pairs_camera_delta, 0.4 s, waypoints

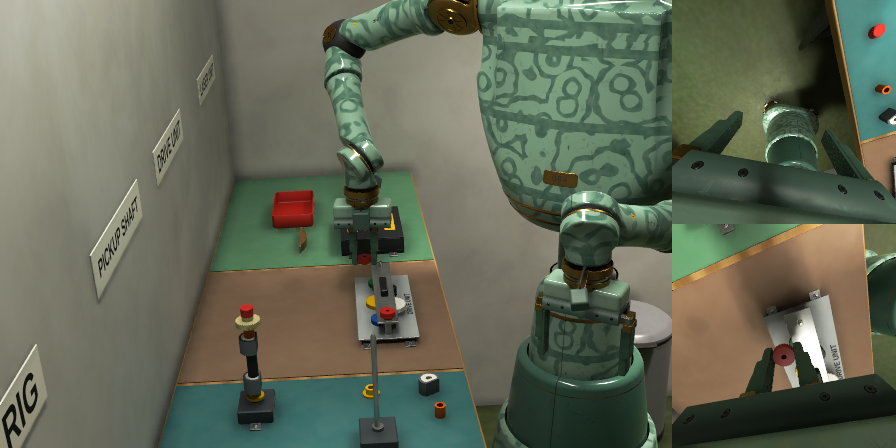R 57 68 1767, 5 93 37, 99 -1 -11, 27. L 361 192 1291, 6 92 38, -82 -17 54, 110. Base. Camera 808, -6 -92 -38

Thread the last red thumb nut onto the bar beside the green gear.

R: position x=+29 y=-8 z=+26 rotation rx=-1.3 ry=-25.8 rz=-10.6 grip=-26 | L: position x=+0 y=+0 z=+0 | base forward=+0 left=+0 turn_left=+0.0
